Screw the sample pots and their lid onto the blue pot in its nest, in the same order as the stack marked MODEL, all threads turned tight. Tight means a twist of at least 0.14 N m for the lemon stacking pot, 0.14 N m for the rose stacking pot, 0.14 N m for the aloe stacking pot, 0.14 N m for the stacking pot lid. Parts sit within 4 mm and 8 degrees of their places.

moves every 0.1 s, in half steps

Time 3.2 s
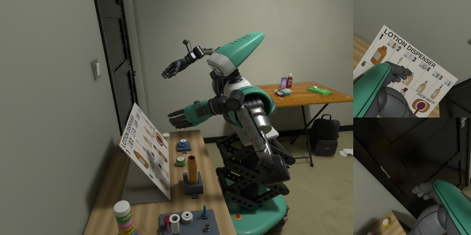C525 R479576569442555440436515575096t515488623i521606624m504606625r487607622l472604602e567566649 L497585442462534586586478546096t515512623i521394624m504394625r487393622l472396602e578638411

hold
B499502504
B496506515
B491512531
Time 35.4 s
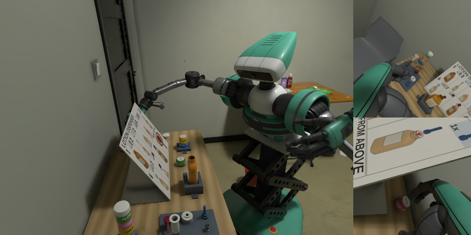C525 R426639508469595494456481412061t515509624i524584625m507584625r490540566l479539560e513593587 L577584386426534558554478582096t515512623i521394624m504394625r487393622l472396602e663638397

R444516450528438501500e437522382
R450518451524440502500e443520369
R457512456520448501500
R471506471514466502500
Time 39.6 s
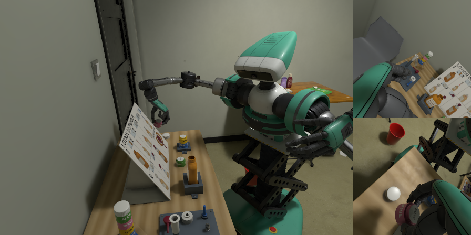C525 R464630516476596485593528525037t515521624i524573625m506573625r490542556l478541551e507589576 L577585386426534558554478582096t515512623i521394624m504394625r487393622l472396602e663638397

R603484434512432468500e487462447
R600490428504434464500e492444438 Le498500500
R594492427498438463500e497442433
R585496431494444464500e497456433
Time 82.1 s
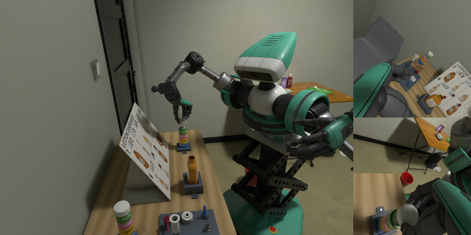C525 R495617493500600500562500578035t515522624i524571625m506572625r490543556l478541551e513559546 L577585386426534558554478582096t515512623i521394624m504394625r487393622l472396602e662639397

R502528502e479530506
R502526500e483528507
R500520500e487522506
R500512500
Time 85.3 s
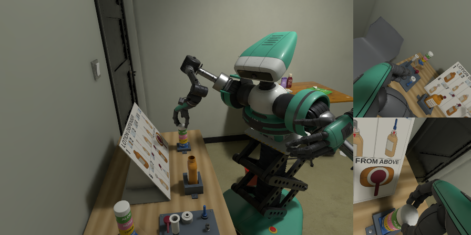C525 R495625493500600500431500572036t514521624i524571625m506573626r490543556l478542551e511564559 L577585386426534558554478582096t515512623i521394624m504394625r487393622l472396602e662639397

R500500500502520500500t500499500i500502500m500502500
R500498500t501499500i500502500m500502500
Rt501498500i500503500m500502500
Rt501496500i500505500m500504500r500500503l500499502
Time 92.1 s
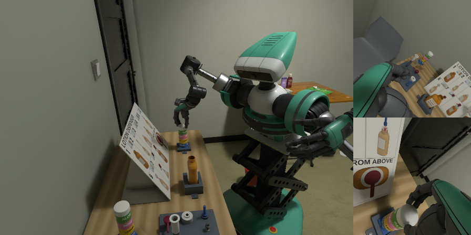C525 R495625494500600500436500577034t509522624i524570625m506572625r490543556l478542551e511564557 L577584386426534558554478582096t515512623i521394624m504394625r487393622l472396602e662639397

Rt513521495i498491498m499489497
Rt507510498i499496499m500495498
Rt499500500i500500501m501500500
Rt500499500i500501500m500501500
Rt500499500i500501500m499501500
Rt501499500i500502500m499502500
Rt501497500i500503500m500503500
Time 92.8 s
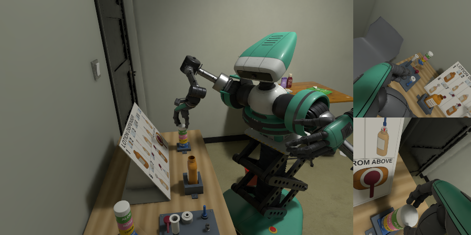C525 R495625494500600500437500578040t508519624i525573626m506575625r490543556l478542551e511564557 L577584386426534558554478582096t515512623i521394624m504394625r487393622l472396602e662639397

Rt503495500i500505500m500504500r500499502l500499501
Rt505497501i499504500m500502500r500498506l501498505
Rr500499504l500498504
Rt503501501r500499506l501498506
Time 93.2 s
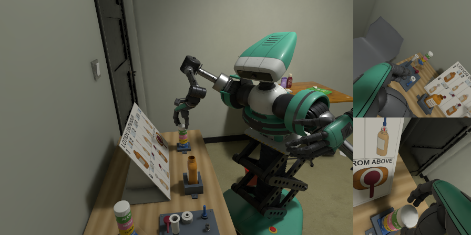C525 R495625494500600500437500578047t513515625i524577626m506577625r490541560l478540555e511564557 L577584386426534558554478582096t515512623i521394624m504394625r487393622l472396602e662639397

R502486500t502495500i500506500m500505500r500499505
R500464500t502491500i500509500m500509500r500499505l501500504
R495448503498484502500i500508500r500500502l500500502
R488446512497456508500r500500501
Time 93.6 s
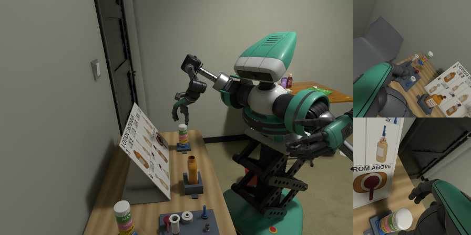C525 R494618494499600499431500572063t515508625i524586626m506586625r490540566l479539559e512563559 L577585386426534558554478581096t515512623i521394624m504394625r487393622l472396602e662639397

R475444528495430517500e524508595
R460438542495416528500e531534629
R453436551498414538500e529580641
R450438554500418547500e529624637
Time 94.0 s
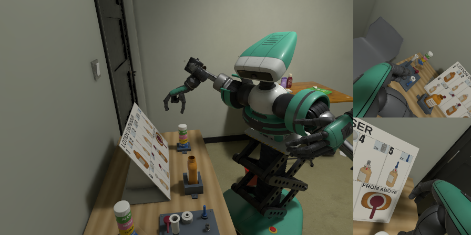C525 R485605502479597491404482522064t515507625i524586626m506586625r490540566l479539560e518570583 L577585386426534558554478581096t515512623i521394624m504394625r487393622l472396602e662639397

R457448549504432547500e536626612
R471462542505452541500e543596580
R486480524503474527500e531556546
R494492509502490513500
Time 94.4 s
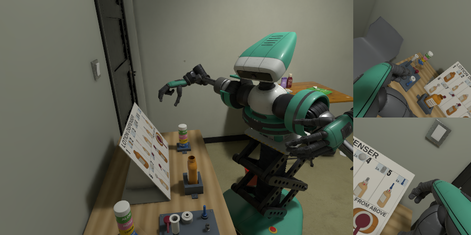C525 R479598510460590485409458493065t515507625i524586626m506586625r490540566l479539560e525590600 L577584386426534558554478582096t515512623i521394624m504394625r487393622l472396602e662639397

hold
hold
hold
hold
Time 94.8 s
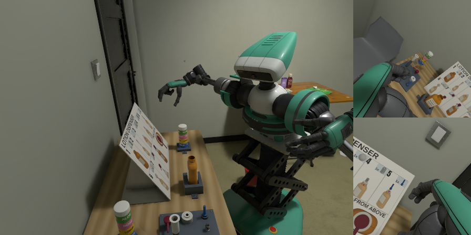C525 R478598510459590485410458493065t515507625i524586626m506586625r490540566l479539560e525591601 L577584386426534558554478582096t515512623i521394624m504394625r487393622l472396602e662639397

hold
hold
hold
hold
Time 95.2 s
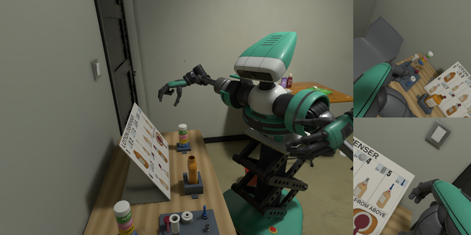C525 R478598510459590485410458493065t515507625i524586626m506586625r490540566l479539560e525591601 L577584386426534558554478582096t515512623i521394624m504394625r487393622l472396602e662639397

hold
hold
hold
hold
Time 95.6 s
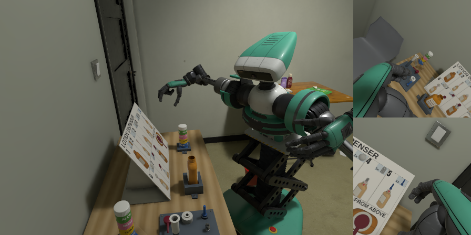C525 R478598510459590485410458493065t515507625i524586626m506586625r490540566l479539560e525591601 L577584386426534558554478582096t515512623i521394624m504394625r487393622l472396602e662639397

done
